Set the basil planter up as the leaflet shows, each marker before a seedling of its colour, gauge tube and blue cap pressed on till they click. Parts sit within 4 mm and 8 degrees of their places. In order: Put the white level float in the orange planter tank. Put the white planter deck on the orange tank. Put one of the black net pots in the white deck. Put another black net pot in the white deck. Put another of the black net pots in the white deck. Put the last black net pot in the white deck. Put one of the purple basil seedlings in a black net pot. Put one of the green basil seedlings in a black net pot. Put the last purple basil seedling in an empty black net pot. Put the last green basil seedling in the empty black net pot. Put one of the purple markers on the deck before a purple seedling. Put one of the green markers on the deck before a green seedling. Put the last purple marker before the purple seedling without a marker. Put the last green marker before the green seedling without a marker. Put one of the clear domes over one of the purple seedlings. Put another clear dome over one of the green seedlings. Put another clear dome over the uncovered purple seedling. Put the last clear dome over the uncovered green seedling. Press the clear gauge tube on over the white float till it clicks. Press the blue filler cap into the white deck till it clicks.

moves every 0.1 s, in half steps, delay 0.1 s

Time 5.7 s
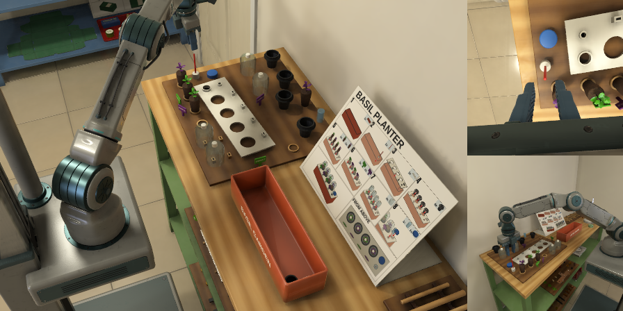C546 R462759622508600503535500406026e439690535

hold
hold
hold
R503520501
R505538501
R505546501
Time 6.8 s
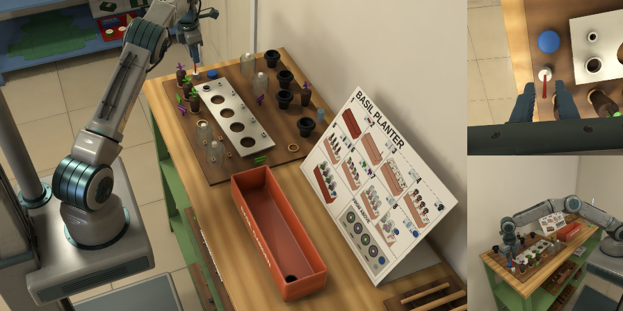C546 R463771622508600503535500406026e440694536

hold
R500498500500500500474
hold
R500500500
hold
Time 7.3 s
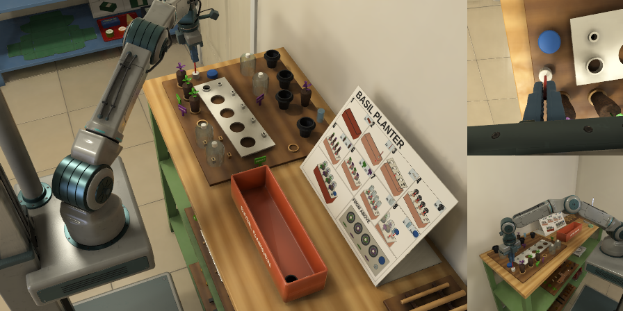C546 R463771622508600503535500406004e440694537

R502496499
R501474497
R502448492
R507424473
R513416451
R519418432
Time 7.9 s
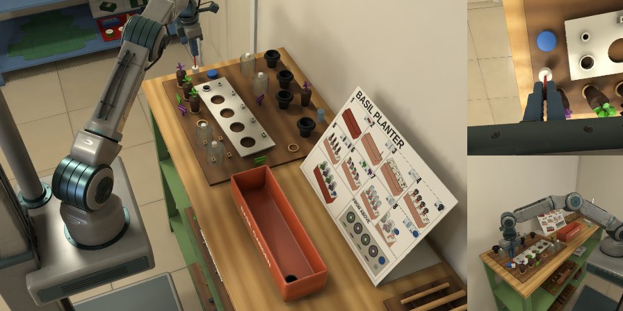C546 R464759618508600503535500406004e440684530

R522428418
R525440410
R526446405e506428418
R528454399e503436416
R529458398e495440415
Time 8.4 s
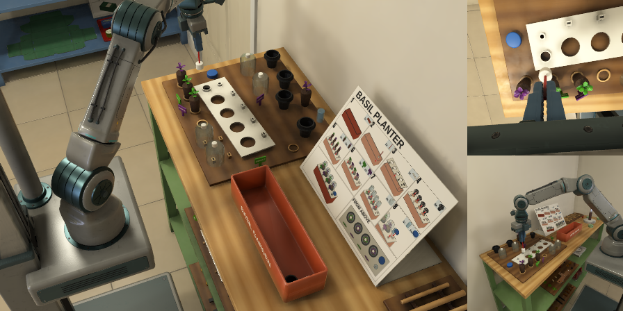C546 R470742596508600504535501406004e441664509

R528464396
R527466397
R528470396
R530472395
R529474394
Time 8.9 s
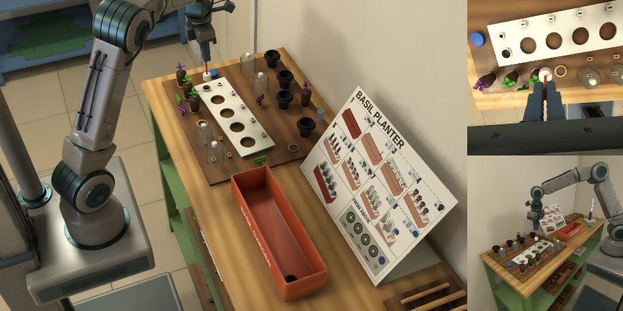C546 R477734569508600504535501406004e436651488

R529476394
R529478394
R531480393
R531482393
R529484394
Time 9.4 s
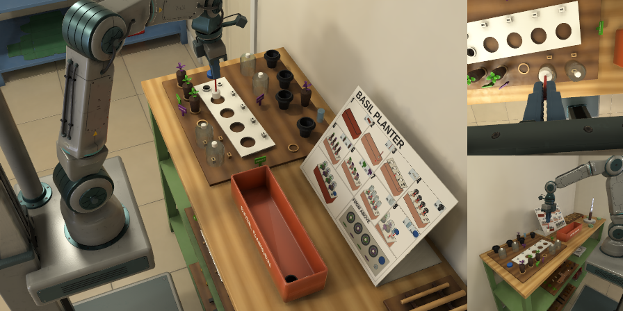C546 R484728541508600504535501406004e425644472

R529486394
R531488393
R531490393
R530490391
R530492391
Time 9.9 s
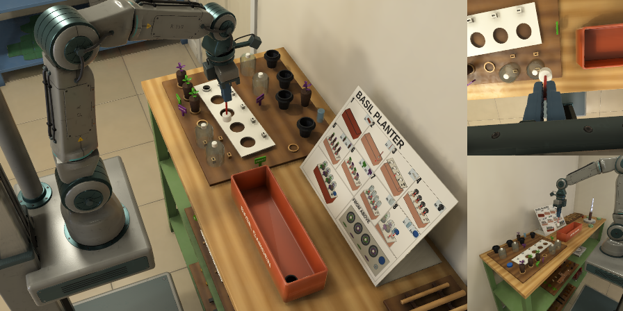C546 R492725513508600504535501406004e416642464

R530494391
R531496393
R531496393
R530500391
R530502391
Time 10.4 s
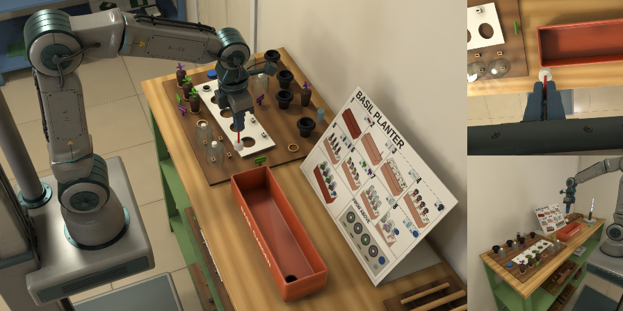C546 R499723484508600504535501406004e413642460

R530506391
R531510393
R529516394
R526522400
R519530425
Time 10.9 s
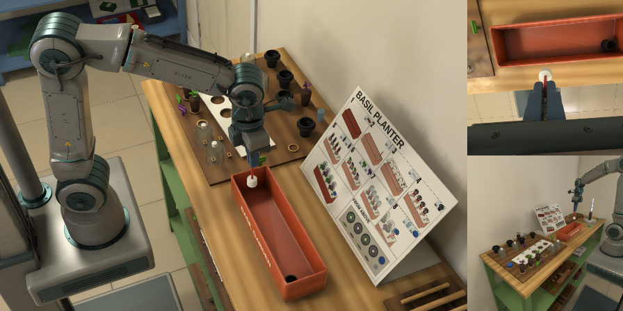C546 R507726456508600504535501406004e420642458

R514532453
R506522478
hold
hold
hold
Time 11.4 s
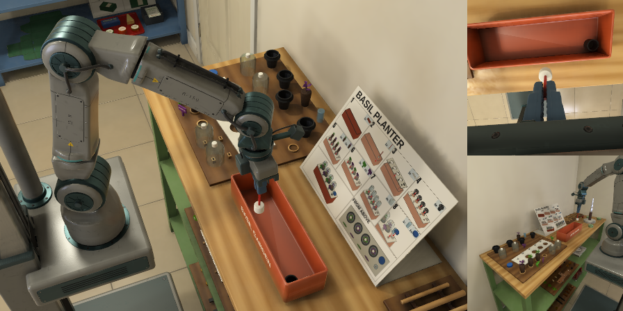C546 R509731447508600503535500406004e423643457

R513486483
R527474459
R545482433
R556500417
R561524413
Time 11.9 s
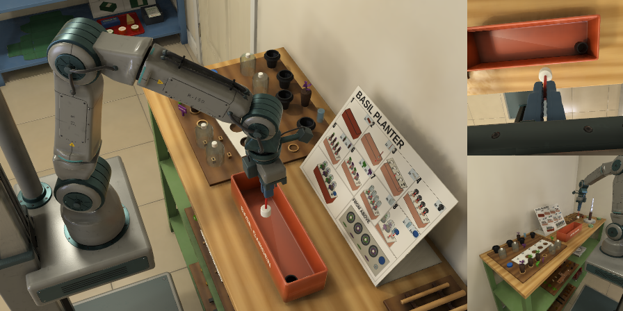C546 R515728437508600503535500406004e432645455

R556546417
R545568433
R533582449
R518576471
R507560489
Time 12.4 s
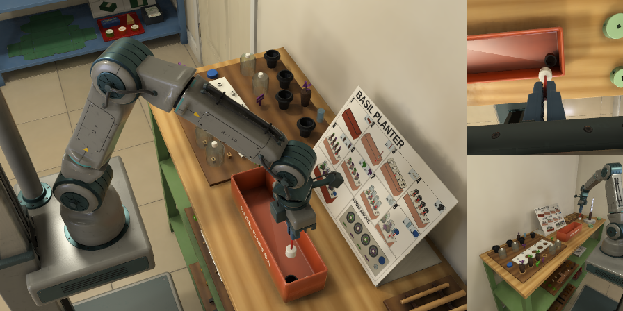C546 R527743419507600503535501406004e449652449

R502532499
R498512501
hold
hold
R500520500
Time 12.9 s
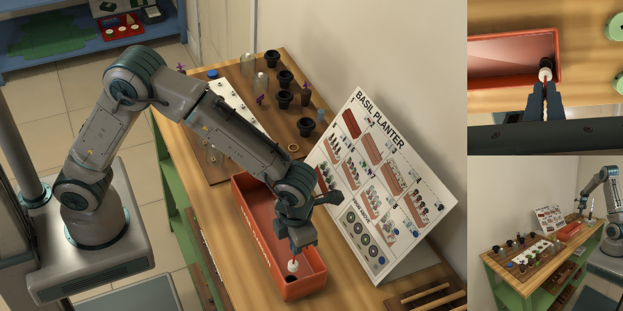C546 R528749418508600503535500406004e451653448

R500540500501500497500
R500548500
R498544501
R498538501
R500532500
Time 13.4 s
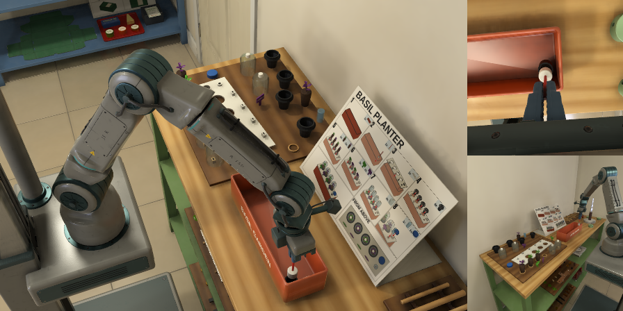C546 R528759419509600504535500406004e455655447

R499518498
R500508500
hold
hold
hold
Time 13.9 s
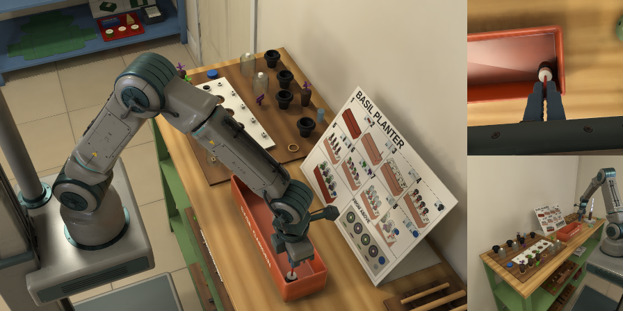C546 R528763419509600504535500406004e456656447

R499504498
R499508498
R500512500
R500512500
R500512500
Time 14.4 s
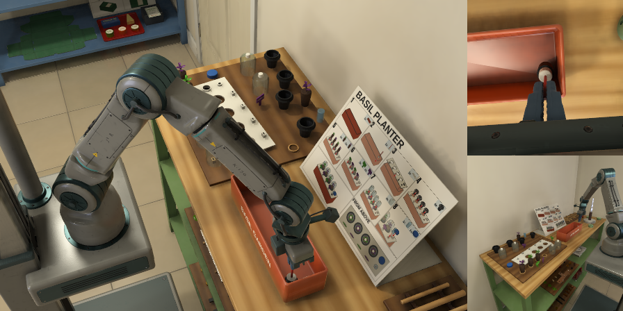C546 R528765419509600503535500406004e457657446

R500512500
R498512501
R498512501
R500512500
R500512500
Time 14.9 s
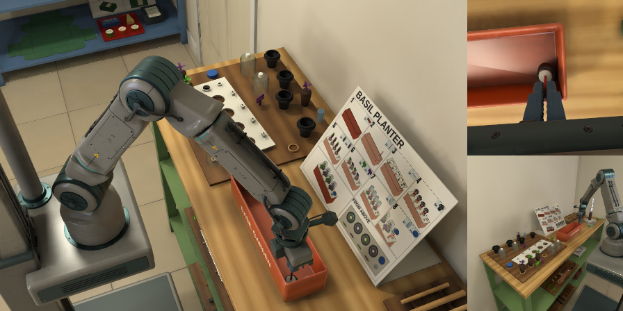C546 R527768418509600503535500406004e458658446

R501512502
R501510502
R500510500
R500512500
R500512500
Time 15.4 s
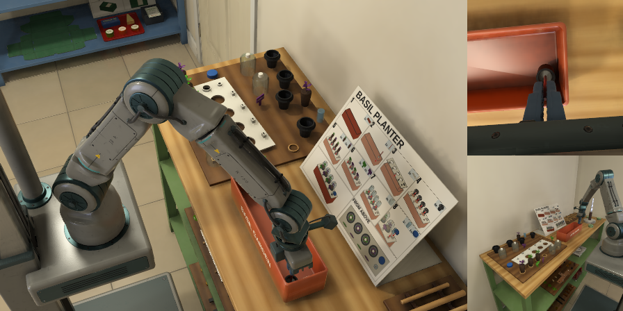C546 R528771419509600504535500406004e460659445

R500508500
hold
hold
R500500500500500500516
hold
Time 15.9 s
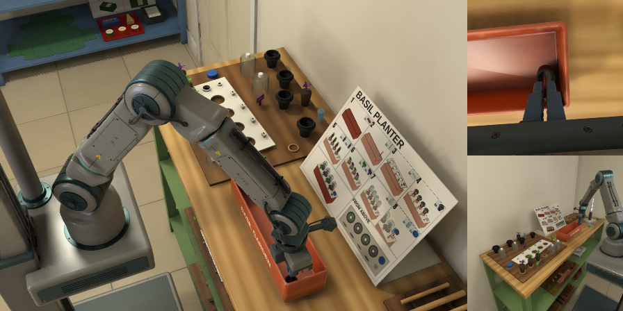C546 R528772419509600504535500406020e460659445

hold
R500482500
R500454500
R494436522500492500500
R486438556500478500500
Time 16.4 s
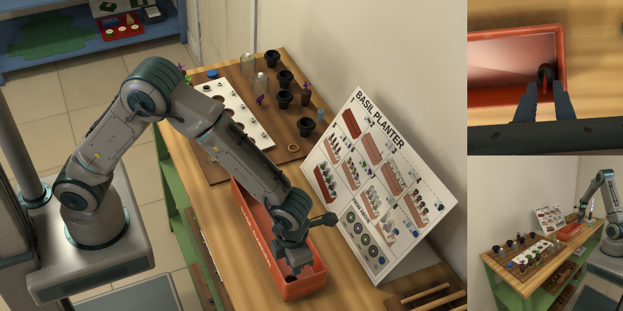C546 R527764420509600504537500407020e456656447

R480452583499460503500
R477466593499446503504
R475478597499438503500
R476484599498434501508
R474488600498434501500
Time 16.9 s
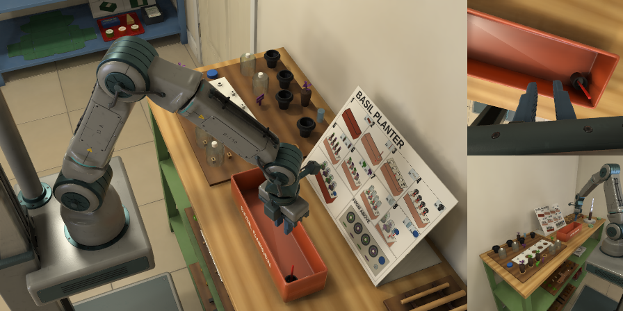C546 R522756444506600506576500435020e446650454

R474492600499434503512
R476494599499436503500
R476496599498436501504
R474496600500434500500
R474496600500434500504
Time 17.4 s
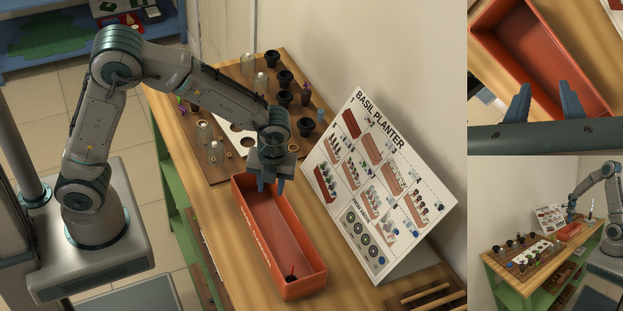C546 R515754470501600506599500489036e442648459

R476500599500434500500
R476502599498436501504
R476502599497436499500
R476502599499436498504
R476504599500434500500
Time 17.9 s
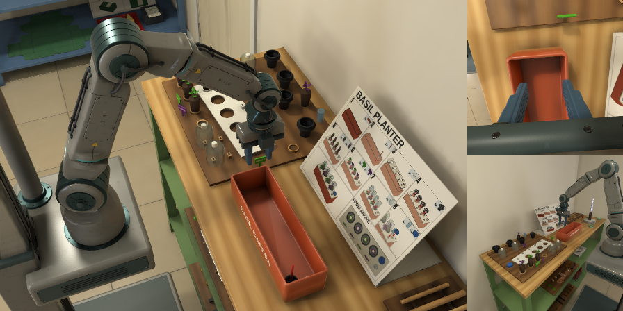C546 R509754496498600503588500547048e442649465

R476506599500434500500
R476508599499434498500
R476510599499436498500
R476510599501436497500
R478512598502434499503
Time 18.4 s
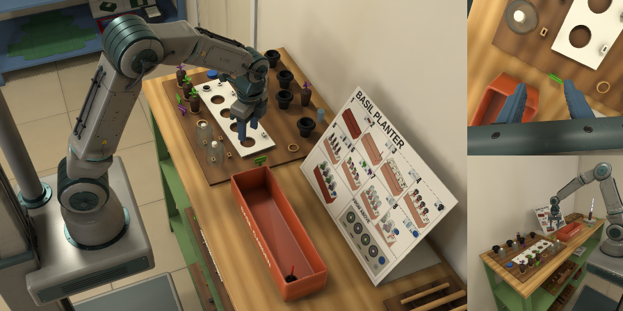C546 R503756522498600501547500588048e448652472

R475514597502434499500
R478516598501436497500
R478520598501436497500
R477522596501436497500
R477530593501436497500
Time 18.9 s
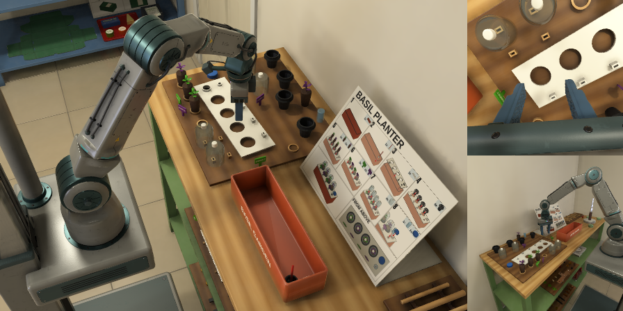C546 R497761548499600500489500599051e457660483

R476536592502436499500
R483542574502454499500
R489544550502478499500
R493532525
R498516508
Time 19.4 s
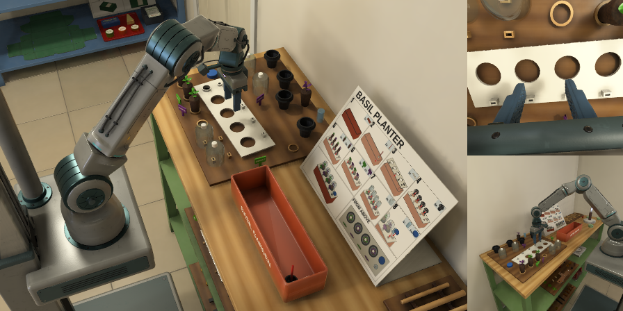C546 R493771564500600500456500590051e464669494

R500502500
hold
hold
R500500500
R500504500
R500524500
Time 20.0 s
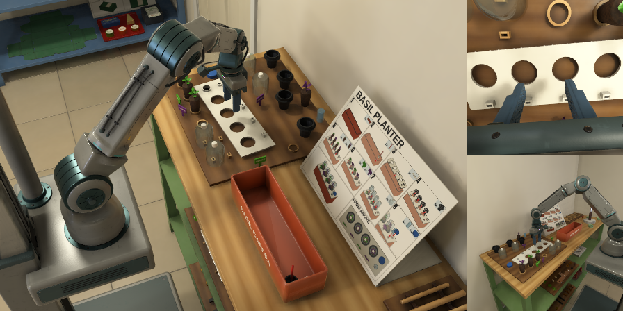C546 R493772565500600500457500590051e464670494

R500544500
R500554500
R500550500
R499546498
R500540500
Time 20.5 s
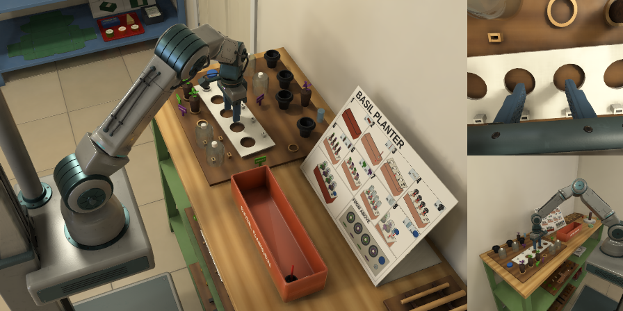C546 R493784565500600500457500590051e467675498

R500532500
R500522500
R499512498
hold
hold
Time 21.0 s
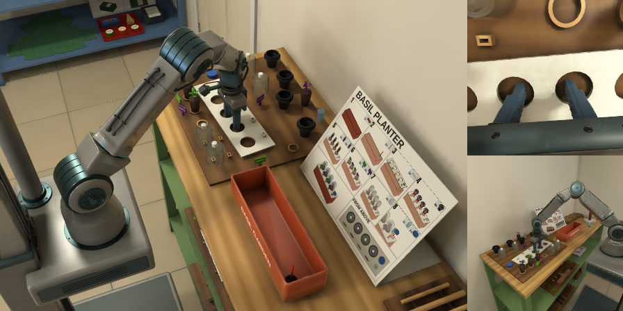C546 R493789565500600500457500590051e469677500

R500498500500500500469
hold
hold
hold
R500494500
R500470500500500500492
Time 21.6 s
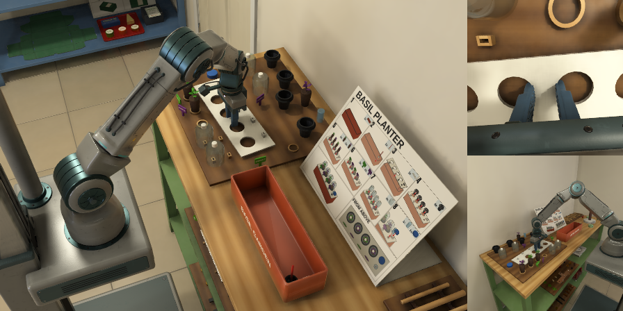C546 R493789565500600500457500590025e469677499

R502444499500502500500
R501424497500510500500
R501418495500518500500
R504428491500528500500
R505442488500536500500
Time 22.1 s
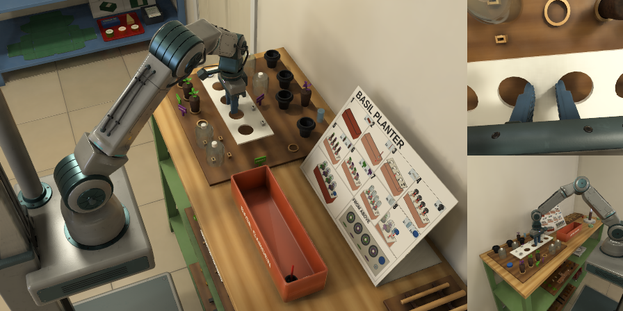C546 R494771563500600500468500595025e463669494

R505450485500538500500
R505452481500538500500
R505452476500538500500
R507454475500538500500
R509456472500538500500
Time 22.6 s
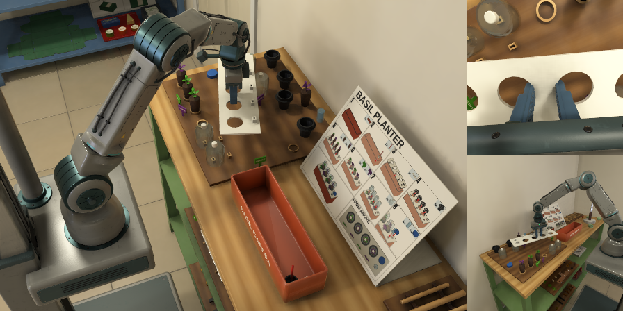C546 R495759558500600500503500600025e457662490

R509458467500538500500
R510462465500540500500
R510464462500540500500
R510466462500538500500
R511468459500538500500
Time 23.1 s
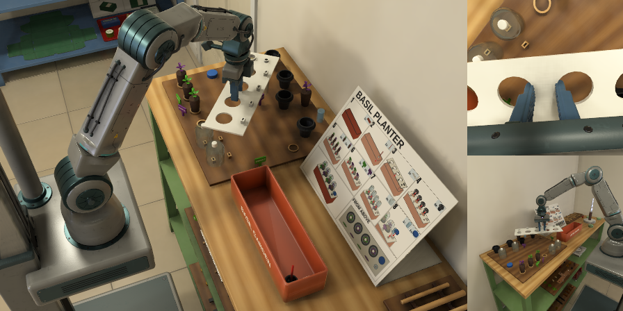C546 R497749549500600500539500592025e450656484

R512472456500538500500
R512474456500538500500
R514476455500538500500
R513478454500538500500
R514480453500538500500
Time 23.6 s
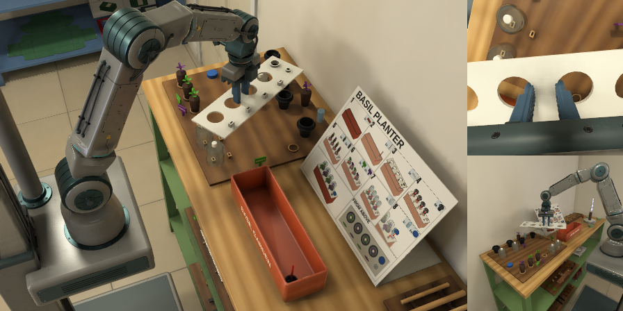C546 R500743537500600500568500573025e445652478

R513482454499538498500
R512486452499538498500
R513488451500538500500
R515488450500538500500
R515490450500538500500
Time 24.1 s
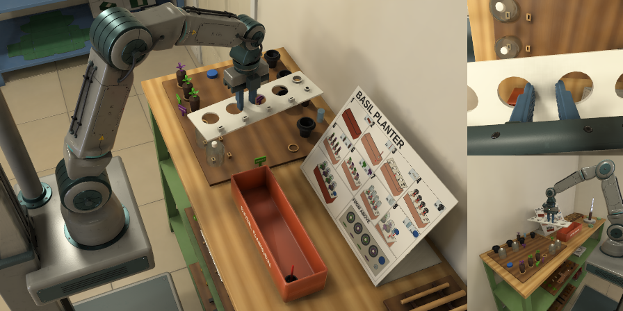C546 R504740525500600500589500545025e440649474

R512492449500538500500
R512494449499538498500
R513496451499538498500
R513496451500538500500
R514498448500538500500
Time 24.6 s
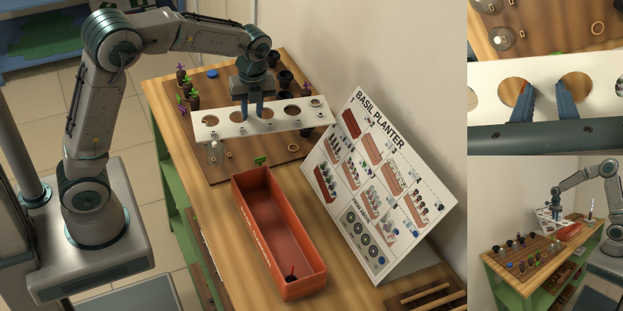C546 R507739512500600500599500511025e437647470

R514500448500538500500
R512502449499538498500
R513504451499538498500
R513506451500538500500
R513508451500538500500
